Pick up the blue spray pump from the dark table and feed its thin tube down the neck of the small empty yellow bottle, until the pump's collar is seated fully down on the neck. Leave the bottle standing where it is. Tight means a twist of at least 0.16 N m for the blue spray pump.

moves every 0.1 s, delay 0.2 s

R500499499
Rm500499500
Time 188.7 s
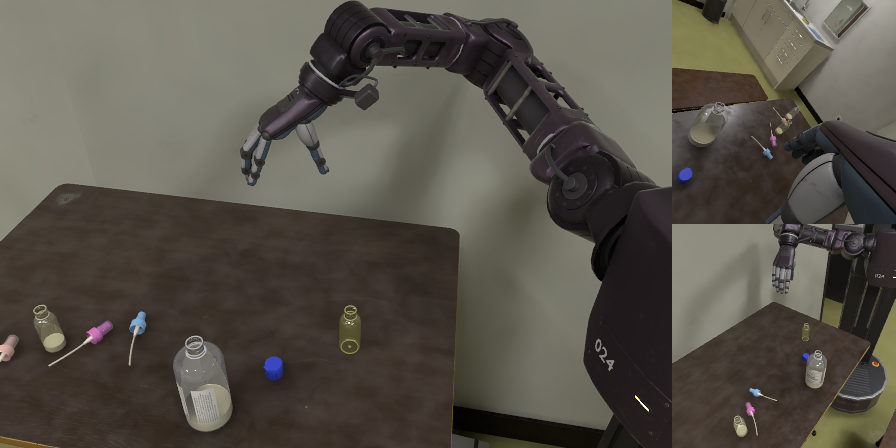C538 R483606416500600500403500477081t513490603i518589604m503590605r489590602l476588586e559582458

Ri498500500m500484499r500491501l500498501
Ri496500500m500463488r500464495l502480506
Ri496500500m501453468r502446473l505455497
Ri497500500m502464463r502457456l506448473
R500500498m501484473r502480463l503468461
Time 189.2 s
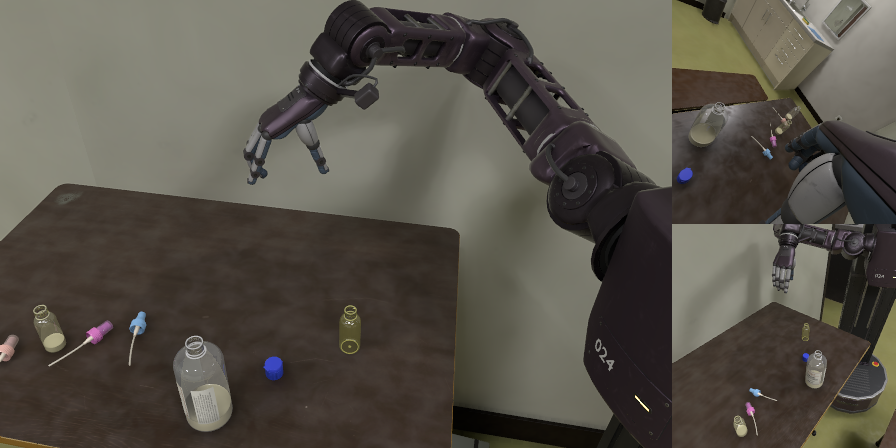C538 R483606416500600500403500477073t513490603i515589604m503562599r489566601l477576590e559582458

Rm501496488l502489470
Rm500499494l500500486
Rm500500496r500500495l501500495
R500502499r500500498l501500498
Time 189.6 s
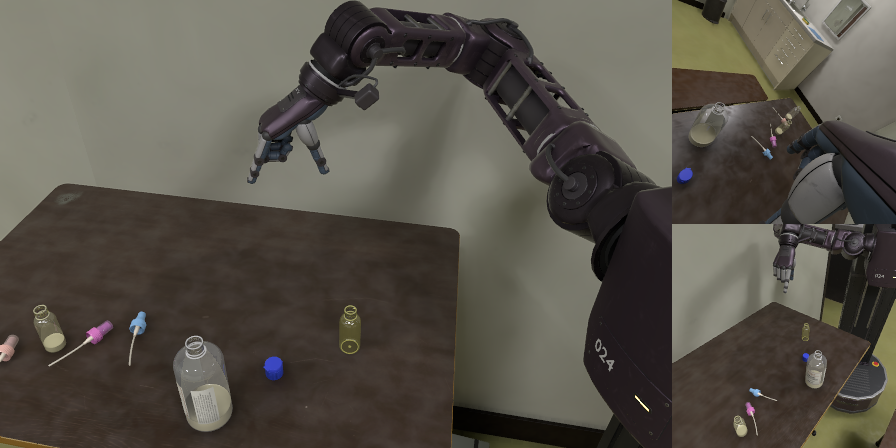C538 R483606416500600500403500477061t513489603i513589604m505537566r491533560l482532554e559582458

R500509499r500500498l500500499e500509500
R500518499r500500499e501517500
R500526499e501524500
R500528499e502524500
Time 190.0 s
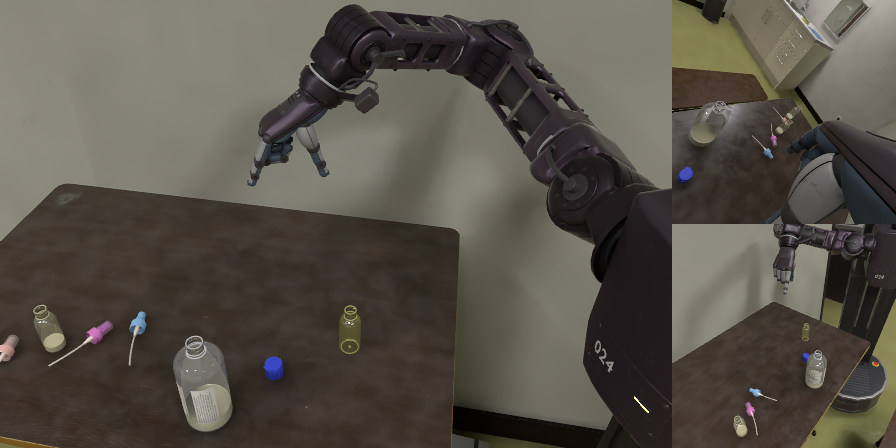C538 R483608416500600500403500477061t513489603i513589604m505537563r491533557l482532551e559582458

R500527498e501525500
R500522498e499526500
R500513499e498521500
Re499511500
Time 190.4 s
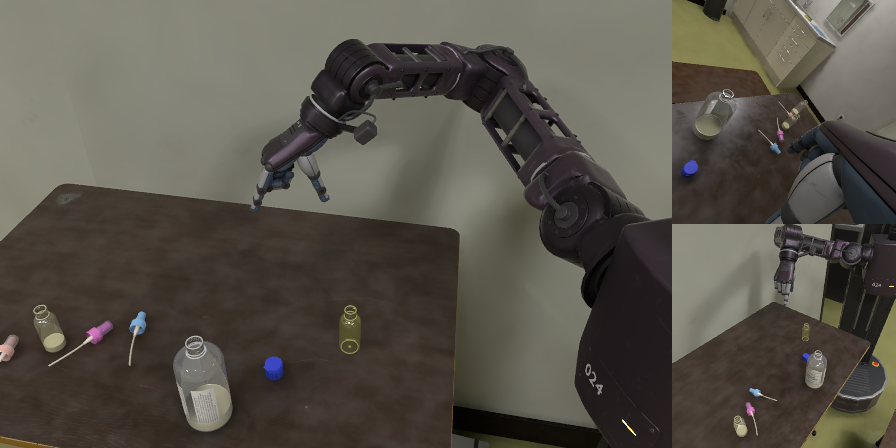C538 R483619416500600500403500477061t513489603i513589604m505537563r491533556l482532551e560591458

hold
hold
hold
hold
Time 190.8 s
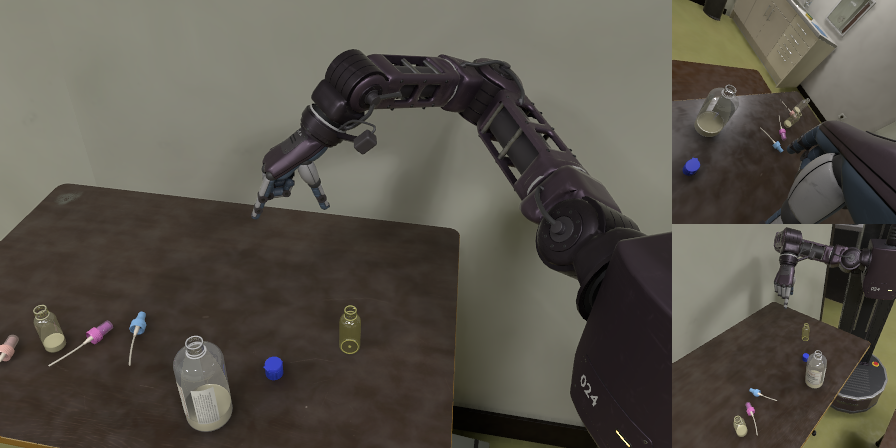C538 R484621416500600500403500477061t513489603i513589604m505537563r491533556l482532551e559597458

hold
R499500497499500500500
R499500494495501499500
R498501490489503497500
R497502486482505495500
R495502481476507493500
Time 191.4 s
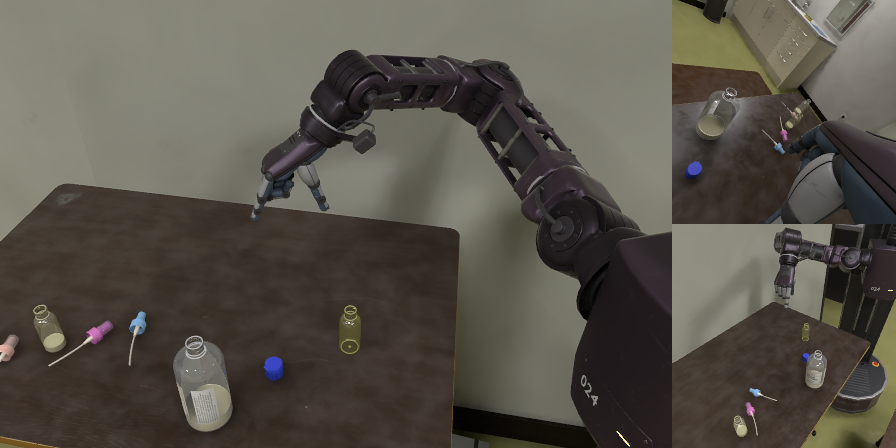C538 R483621415501600496402500478061t513489603i513589604m505537563r491533556l482532551e559597458

R493500478470508492500
R490496475464510490500
R487491473458513487500
R483485474453515483500
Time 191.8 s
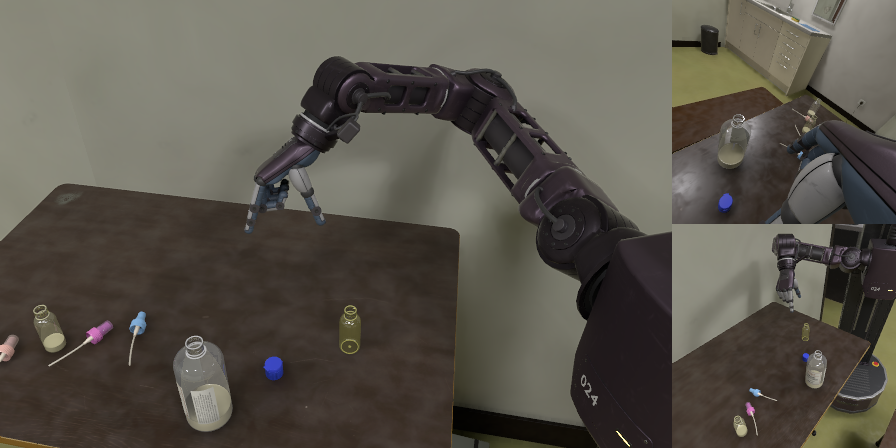C538 R482622407508592463401503486061t513489603i513589604m505537563r491533556l482532551e557601458

R477480477449517480500
R471474483445519477500
R463471491441521473500e485519497
R456470501438522470500e483518495
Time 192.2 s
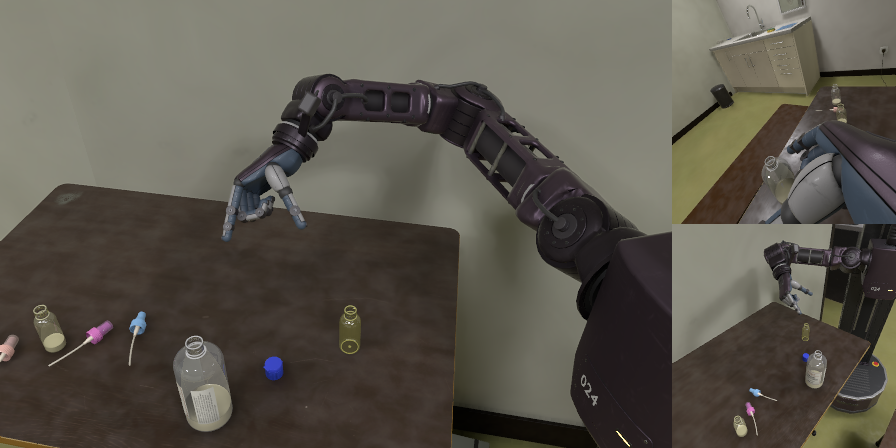C538 R475614396512550414403522499061t513489603i513589604m505537563r491533556l482532551e553607457

R448473512435523466500e481517493
R442481524434523462500e478516491
R436492535432522459500e477515489
R433506542432522458500e477514487
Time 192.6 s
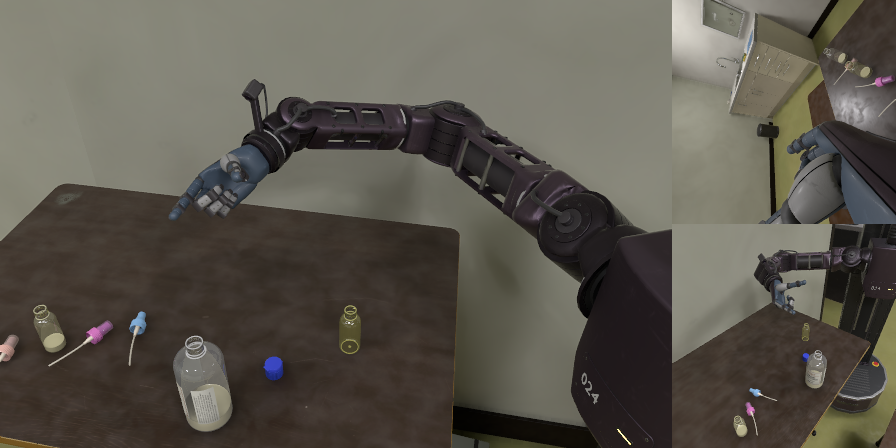C538 R456601397488469406420559491061t513489603i513589604m505537563r491533556l482532551e547614455

R433522547431523456500e474513485
R437538547431523455500e473512483
R444553544432523455500e474509482
R452564539432523456500e473505480
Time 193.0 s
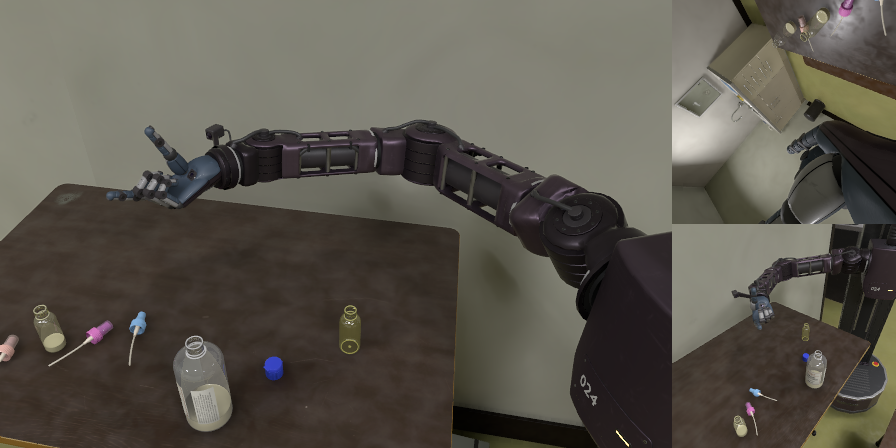C538 R429603416436430468450570448061t513489603i513589604m505537563r491533556l482532551e538619450

R463571530434524458500
R473573521436525459500
R484572511439526461500
R494562504444527464500
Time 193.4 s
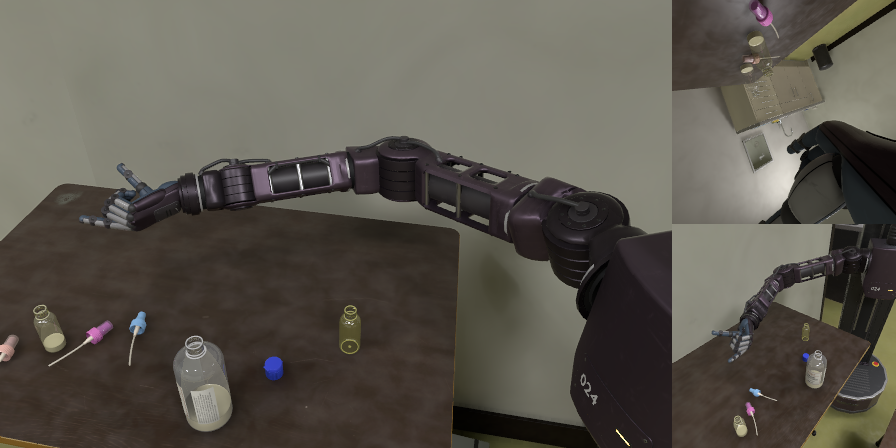C538 R411629432409481537459531414061t513489603i513589604m505537563r491533556l482532551e527622443

R503553498447528467500e478495479
R508541493450529470500e480490480
R510529489454529473500e483488480
R511517485458527476500e484487481
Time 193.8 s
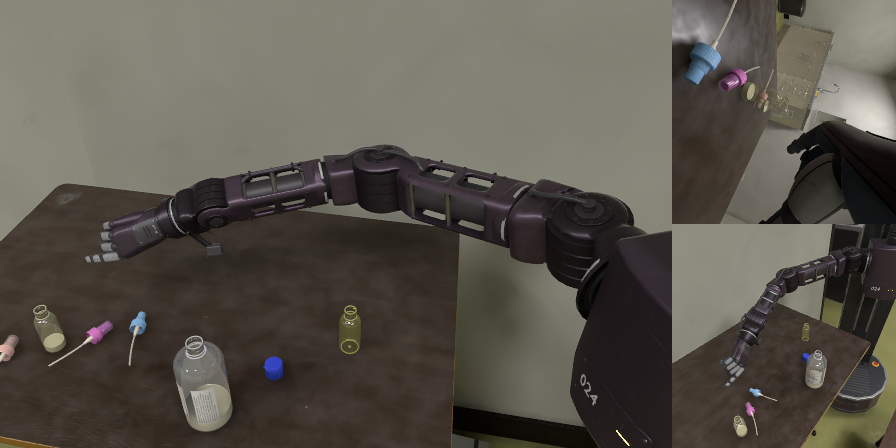C538 R408653435430548553438496422061t513489603i513589604m505537563r491533556l482532551e518621434

R511507482461525479500e485487482
R511499480465524481500e487485483
R509494480469522484500e490487485
R508489480473519486500e490490486
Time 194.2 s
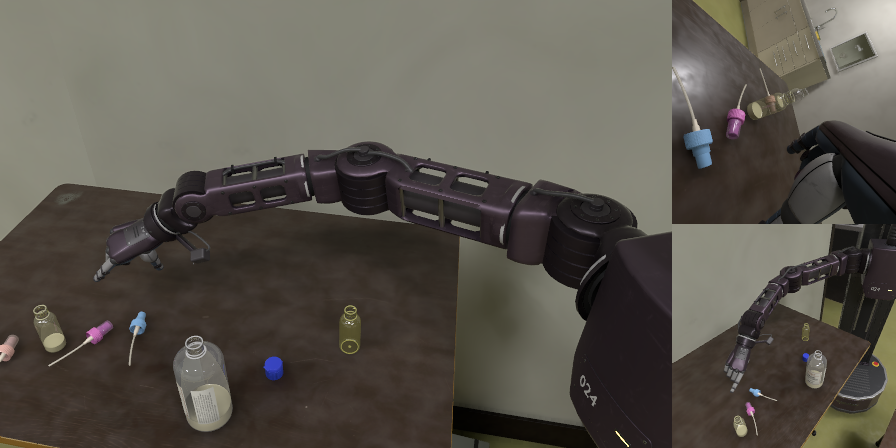C538 R414664429474593526409486460061t513489603i513589604m505537563r491533556l482532551e512616427

R506486481476516489500
R505485484480514491500
R504487486484511493500
R503488489488508494500
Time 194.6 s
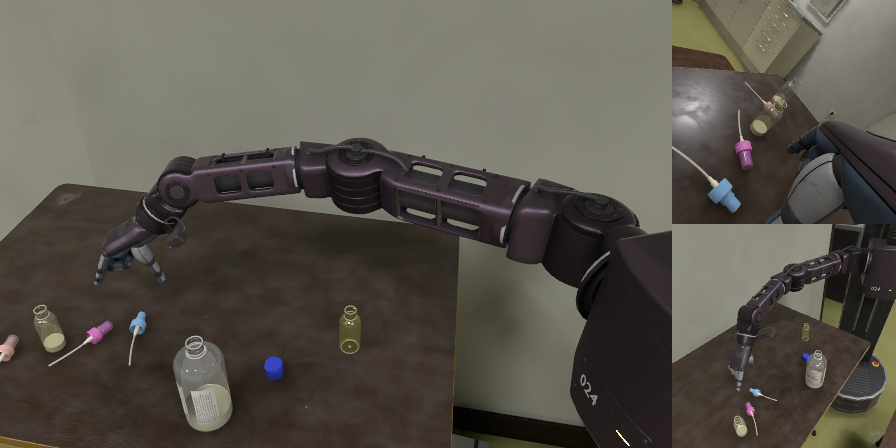C538 R417660420494600495401493488061t513489603i513589604m505537563r491533556l482532551e509611422

R502490492492505496500
R502493495495503498500
hold
Re499493498
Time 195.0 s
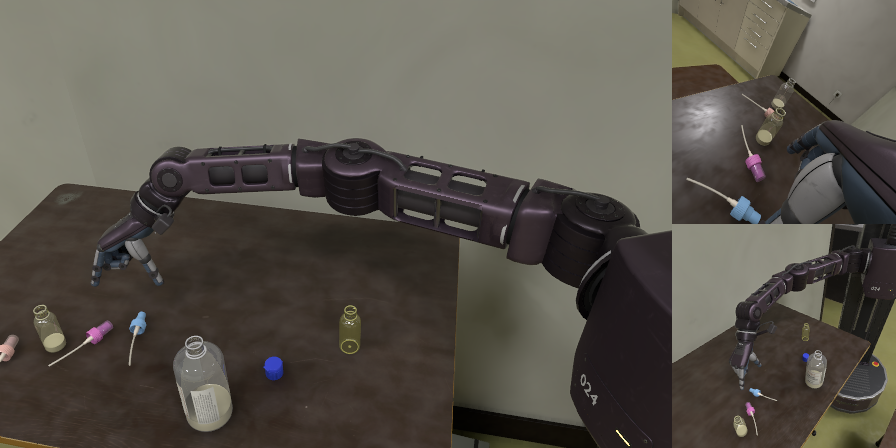C538 R418656416500598480400500499061t513489603i513589604m505537563r491533556l482532551e507610419

hold
hold
R501500499t500501500i500499500
R501503499t500512501i500489501
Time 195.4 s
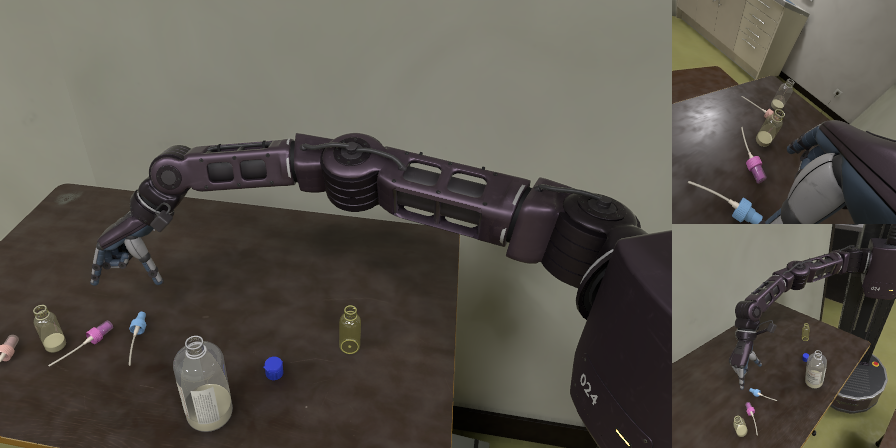C538 R418656416500598479400500499061t513489603i513589604m505537563r491533556l482532551e507608418

R502507499t500512501i500486501
R502511499t500514501i500485501
R502513499t500512500i500487500
R501515498t500513500i500488500
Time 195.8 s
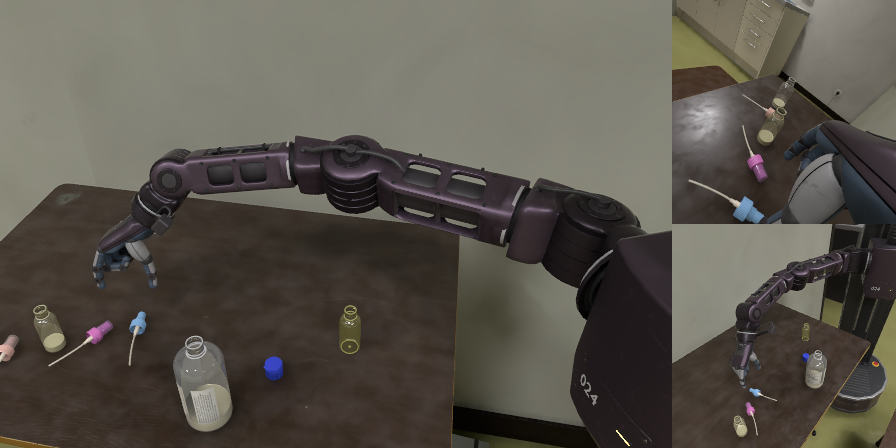C538 R418657416500598479400500499044t513500604i513577605m505537563r491533556l482532551e507609418

R501515498t500506500i500495500r500500499l501501499
R501516498t501519497i501482497m500500498r500500498l501501498
R501516499t500502500i500498500m501500500r500501500l501500500
R502516499500501500500i500499500l500500501
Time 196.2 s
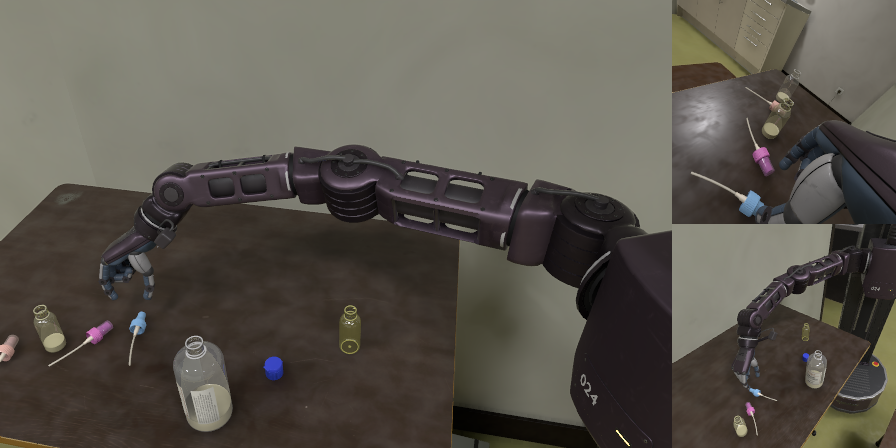C538 R418663416500598479400500499026t513512605i513565605m505537562r492533556l482533550e507612418

R502515499t499495501i499507501m500500501r500500501l500500501
R502515497
R501516497
R501516497
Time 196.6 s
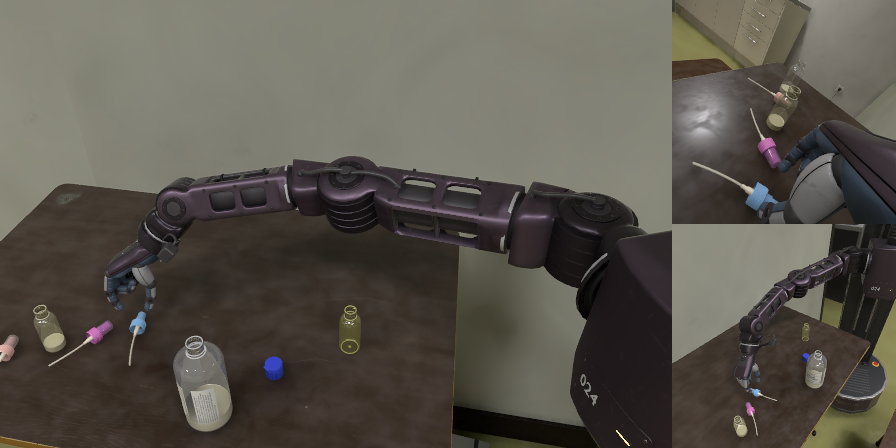C538 R418670416500598479400500500022t513515605i513562605m505537562r492534556l482533550e506616416

R501515497
R502512497
R502510498
R502506498
